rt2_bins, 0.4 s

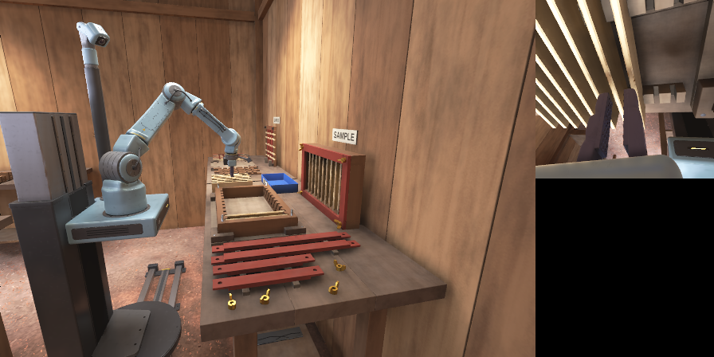R 498 272 101, 0 15 -99, 1 -99 -15, 14. Base. Camera 406 -1053 391, 20 95 -23, 98 -21 0

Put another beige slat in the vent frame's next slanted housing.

0 128 121 106 99 129 128 205 128 128 128
